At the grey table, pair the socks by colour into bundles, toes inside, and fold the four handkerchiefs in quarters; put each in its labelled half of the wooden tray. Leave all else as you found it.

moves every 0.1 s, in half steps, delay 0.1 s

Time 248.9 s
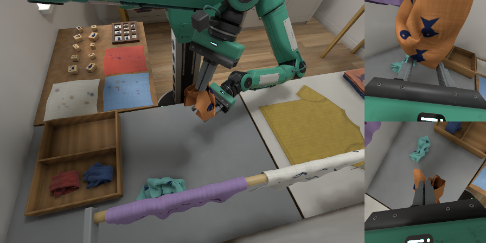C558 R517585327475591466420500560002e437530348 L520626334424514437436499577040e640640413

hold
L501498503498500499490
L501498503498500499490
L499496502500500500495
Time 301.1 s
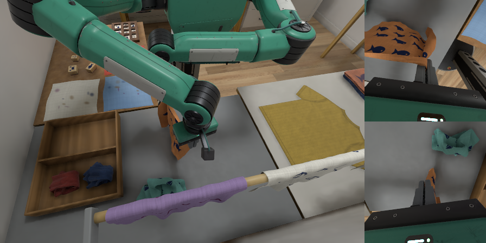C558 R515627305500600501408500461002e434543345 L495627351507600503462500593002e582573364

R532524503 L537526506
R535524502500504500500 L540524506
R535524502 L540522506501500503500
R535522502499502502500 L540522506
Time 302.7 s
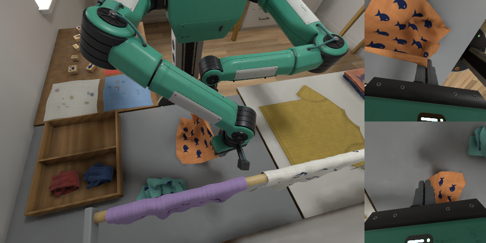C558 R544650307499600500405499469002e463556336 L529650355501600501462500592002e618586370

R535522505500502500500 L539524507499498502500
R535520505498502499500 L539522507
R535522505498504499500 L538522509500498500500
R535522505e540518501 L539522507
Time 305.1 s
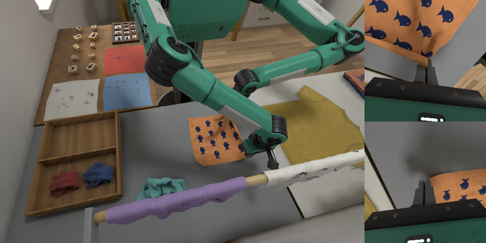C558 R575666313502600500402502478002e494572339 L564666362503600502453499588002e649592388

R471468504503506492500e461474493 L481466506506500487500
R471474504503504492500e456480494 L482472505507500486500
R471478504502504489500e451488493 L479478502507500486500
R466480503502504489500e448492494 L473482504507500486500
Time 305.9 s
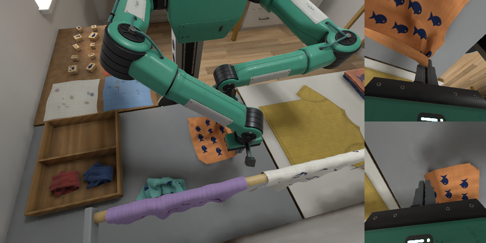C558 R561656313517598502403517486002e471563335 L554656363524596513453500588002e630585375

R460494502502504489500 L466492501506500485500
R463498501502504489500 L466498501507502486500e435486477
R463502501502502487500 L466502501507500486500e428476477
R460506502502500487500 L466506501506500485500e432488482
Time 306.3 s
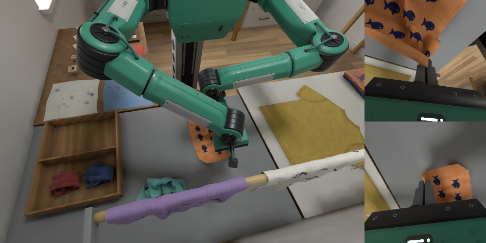C558 R553656312524597503404525488002e458563336 L547655362534592519454499589002e616583369

R460510502501500488500 L466512501507500486500e431504487
R463514501501502488500 L466514501507500486500e426494488
R466518501501502488500 L468516500507500486500e426492491
R468518500501500488500 L471516500506500487500e437504496
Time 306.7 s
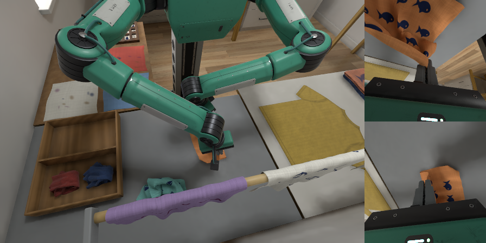C558 R543659312535594504407535489002e445567337 L538658362546585525453499588002e600581365

R470518501502500489500 L476518500506500487500
R472520502501500491500 L478522500505500489500
R474524502500500490500 L478524500505500489500
R477528501501500491500 L480526501505502489500
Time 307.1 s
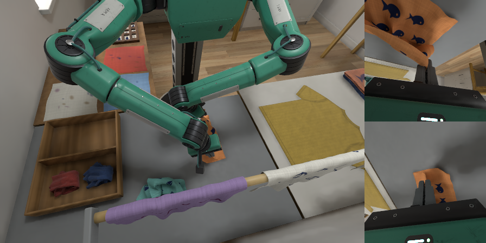C558 R537663311541591505410542490002e435572339 L533662361553580529453499588002e587584365

R478530500501500491500 L482528502505502489500
R477534501501500491500 L484532501504500491500
R483532503500500493500 L487528501503500492500
R492516502 L493516503501500496500
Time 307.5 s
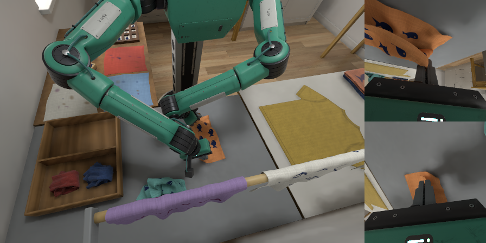C558 R531671311548587506413549490002e429579342 L528670360560573532453499588002e577590366

R501502503
hold
L503498502500500500500
hold
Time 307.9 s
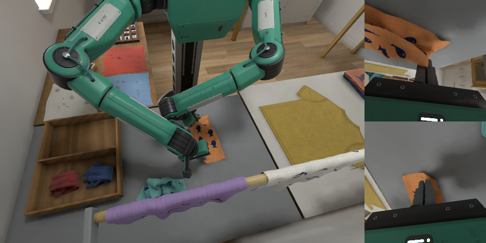C558 R531672311549587506414549490002e428581343 L528671360561572532453500588002e574592367

hold
R502502504 L499502504501500498500
R503508507 L500506507
R502510508 L500508510501500498500
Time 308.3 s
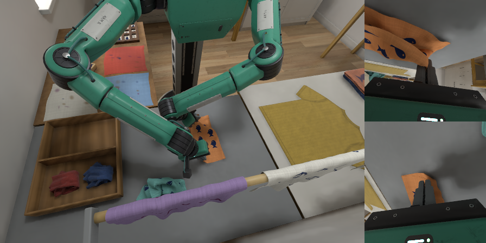C558 R531673311549587506414549490002e428581343 L527672361562571533453499588002e574592367

R500510510 L502510508501500498500
R500508510e507504497 L502510508501500496500
R502508508e503506499 L502508508
Re503506499
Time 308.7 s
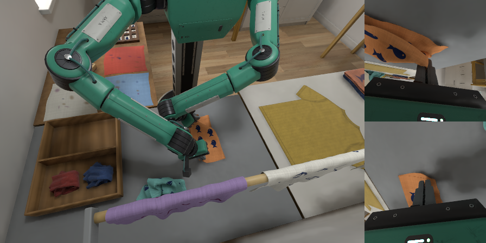C558 R531675312549587506414549490002e428582342 L527674362563570534453500588002e572594368

hold
L501498503
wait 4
R502498504
hold
hold
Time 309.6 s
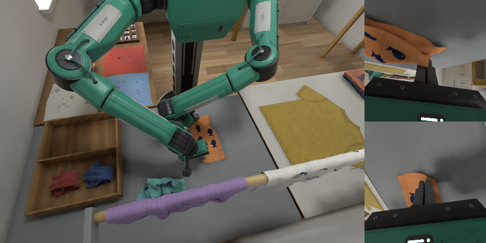C558 R531676313549587506414549490002e429582342 L527675362563570533453500589002e572595368

hold
R502496501500500500510 L501498503500500500510
L501498503500500500512
R501494503
R501494503498500499504 L499498502500500500506
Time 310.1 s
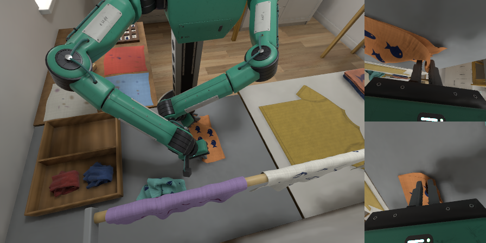C558 R531676313549587506414549490012e429582342 L527675363564570534453500589014e572595368

R499494502
R498494503500500500503 L499496502500500500507
R496492502 L497496501
R496492502 L494494501500500500507
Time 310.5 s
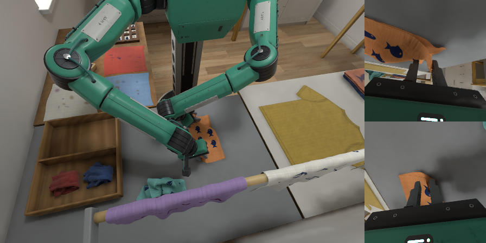C558 R530675313549587506414550490019e428582343 L527674362564569534453500589027e571595368

R493490500 L492494502
R490490500500500500505 L492492502500500500505
R487488501 L490490500
R487486501 L488488499499500502503
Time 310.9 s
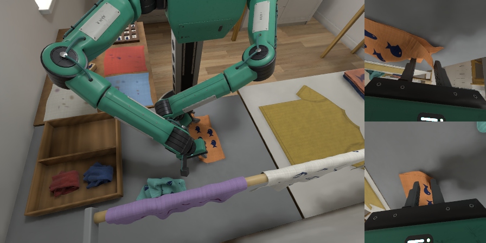C558 R529673312549587506414550490024e426581343 L525673362564569534454500589039e569595368

R486478500501500503500 L486482500498498503500
R486468500500500507505 L483472500495496507500
R483456500499500512500 L478460500494496513500
R480448501499500516500e499450497 L478452500490492518500
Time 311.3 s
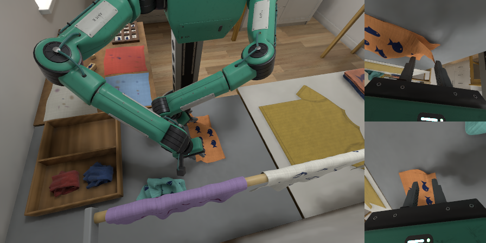C558 R525670312548587506413549490029e423578344 L522670362562571534453500588042e568592368

R478448500498500518500 L486450500489490519500
R480454501499500516503 L496452502489488519500
R480462501500500514500 L505454506489486519500
R481466499498500513500 L516454509489484519500
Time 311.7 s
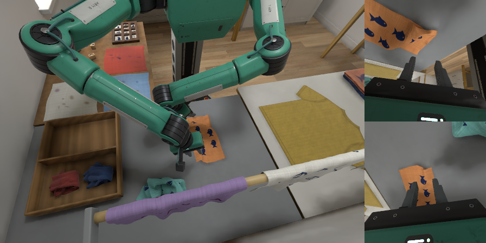C558 R520658311537593504408537490032e423568345 L518659361548582531446500584042e576585365

R483468500498500513500 L526454511488480518500
R484468501498500513503 L535454512486476517500
R484470501499500512500 L541454514486474517500
R483472500499500512500 L545458516486472517500
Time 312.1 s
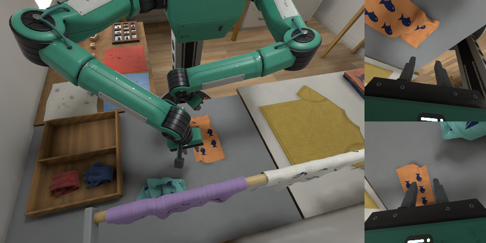C558 R516652311528596503405529489035e422561345 L521650363534590528436500577042e593578364

R480474501499500512500 L549462517484470516500
R482476502499500512500e506476502 L554464517484470513500e593472520
R483476500498500511500 L556470517486470510500e588476524
R483476500499500509500 L555476519489470509500e587484528
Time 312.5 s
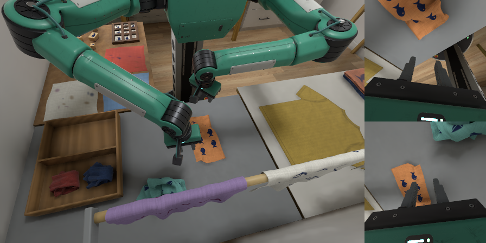C558 R511646310519598502402519489035e422556346 L533641367515597521419500559042e615572368

R478480500500500510500 L556484517490470508500e581490531
R478482500499500509500 L558490518489470505500e578490534
R479484502500500507500 L561492520489470505500
R479482502500500507500 L566492521491472503500
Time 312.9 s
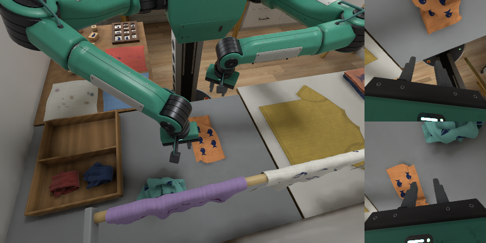C558 R507642310512599501401512489035e421553347 L545637371505599514408500539042e633568375

R479482502500500507500 L573494521492472502500
R479484502500500507500 L577496522492470502500
R477486501500500507500 L581494524492468502500
R477486501498500506500e498486503 L585494525493468500500e581492573
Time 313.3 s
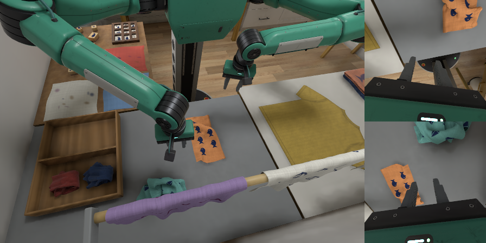C558 R502639310507600501401508489035e419551349 L559636375501600508402499520042e651567387

R476488500498500506500 L590496525493468500500e579492583
R476488500500500507500 L591496526494466498500e580498592
R474490502500500507500 L596498527497466498500e576502601
R477490501 L591498523497468498500
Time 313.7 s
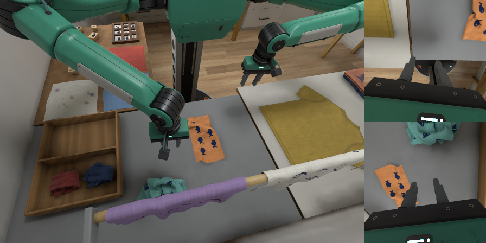C558 R496636309502600501401502489035e418548350 L580635381499600502400499491042e668566406

R484496501 L555498516498482499500
L517498507500494500500
hold
hold
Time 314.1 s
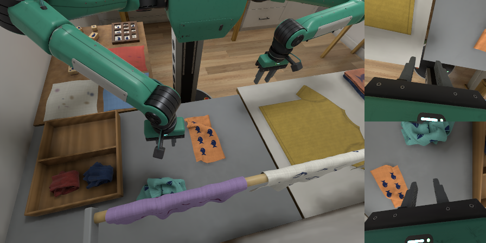C558 R493635309500600500401500489035e416547352 L593635385499600500403499476042e677567421

hold
hold
L480506498498488499500
L461514493500476500500
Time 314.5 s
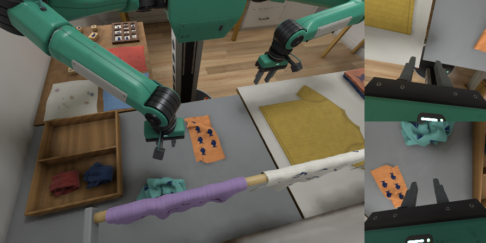C558 R493635309500600500401500489035e416547351 L593635385499600501403499476042e677567421

L456518489500472500500
L456518489500470500497
L458516491500470500500e468510451
L458516491500472500500e465510452
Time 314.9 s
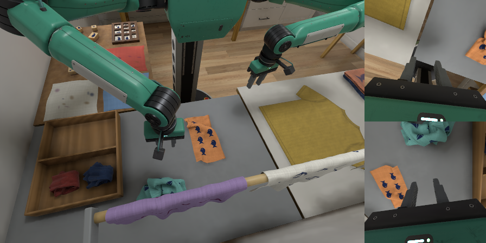C558 R493635309500600500401500489035e416547351 L584639382500600501410500456039e671569410

L458518491500472500500e466512455
L458518491499472502500
L458518493499472502500
L460518492500472500497
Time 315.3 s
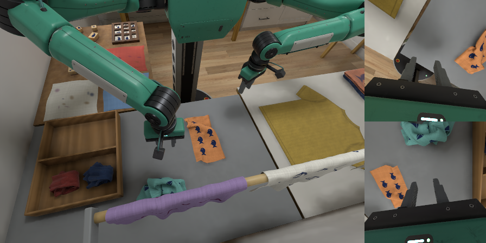C558 R493635309500600500401500489035e416548352 L576642380500600501420500440039e664572400

L458520491500472500500
L458520491500472500500
L458520491500472500500
L458520491499472502500
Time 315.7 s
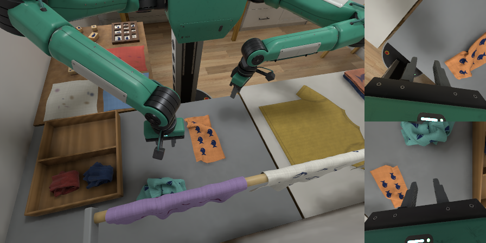C558 R493635309500600500401500489035e416547352 L566648377500600501437501422036e655576391

L460518492499472502500
L460520492500470500497
L456520489500468500500e459516472
L453520487497468501500
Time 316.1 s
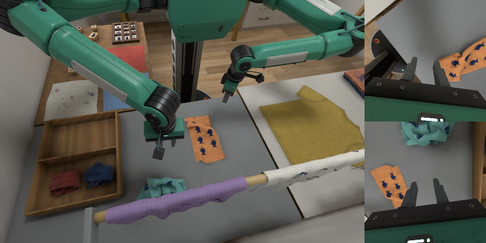C558 R493635309500600500401500489035e416547352 L556652374500600501457501410033e647582384

L450522488497466501500
L450522488499462502500
L450522488499462502500
L452522489497464501497
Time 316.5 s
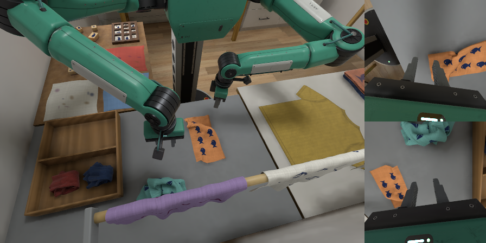C558 R493635309500600500401500489035e416547352 L547657371500600500479500402033e636587378

L455524488497466501500
L456522489497470501500
L462522491497474501500
L468522493497478501500
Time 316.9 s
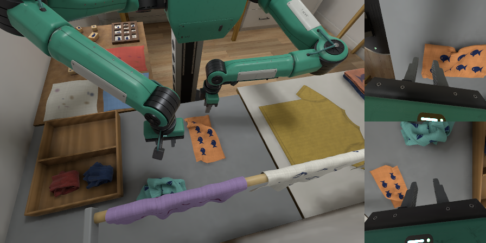C558 R493635309500600500401500489035e416547352 L536663367500600499506499400030e626593374

L476524496497486501500
L482524498497494501500
L488524499
L493524500
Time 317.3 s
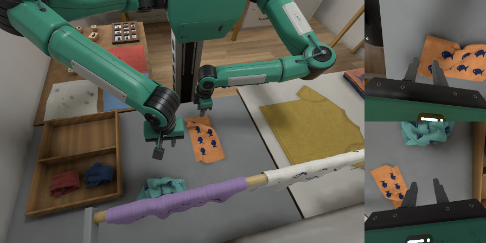C558 R493635309500600500401500489035e416547352 L530668365501600497520497402030e619598373

L494522501500500500500
L496520502
L499512502
hold
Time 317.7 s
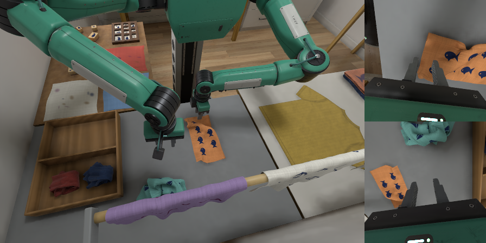C558 R493635309500600500401500489035e416547352 L528674365501600497520497402030e617601373

hold
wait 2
L502508501500502500503
L503518499
L503518502500502500500
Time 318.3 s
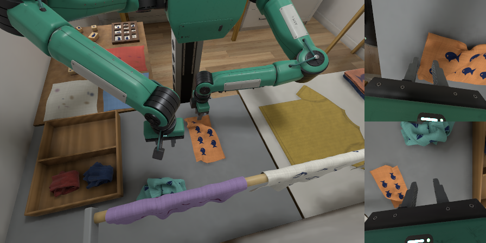C558 R493635309500600500401500489035e416547352 L527676365501600497520497402032e617601373

L503514502
L502510501
L501508503
hold
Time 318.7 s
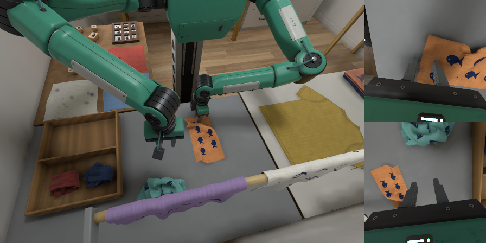C558 R493635309500600500401500489035e416547352 L528679364501600497519497402033e617603374

hold
hold
L502498501499500502494
hold
